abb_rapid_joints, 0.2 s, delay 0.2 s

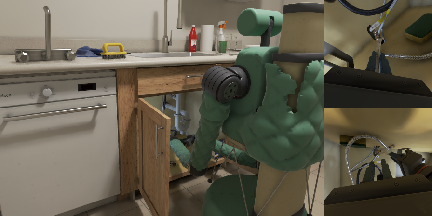R joints 1 1 -11 92 -5 -26 -11, 803 -124 93, 92 13 -38, -25 93 -27, 20. L joints 16 -5 -18 69 -2 -19 138, 911 -36 63, 88 -29 -39, -48 -61 -64, 12. Torso joints 283. Base. Camera -659 986 906, 82 -50 -28, -52 -85 1
T_ROB_R: MoveAbsJ [1.4,1.1,-10.9,92.3,-4.8,-25.5,-10.6], vmax, fine, tool0;
T_ROB_R: g_MoveTo 20.0;
T_ROB_L: MoveAbsJ [16.5,-5.2,-17.9,69.0,-1.5,-18.6,138.2], vmax, fine, tool0;
T_ROB_L: g_MoveTo 12.3;
Set_torso [282.8];
Set_base [0.0,0.0,0.0];

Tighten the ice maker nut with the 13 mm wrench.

T_ROB_R: MoveAbsJ [1.4,1.1,-10.9,92.4,-4.8,-25.6,-10.6], vmax, fine, tool0;
T_ROB_L: MoveAbsJ [16.8,-5.5,-18.3,68.0,-6.9,-17.1,144.1], vmax, fine, tool0;
T_ROB_L: g_MoveTo 0.0;
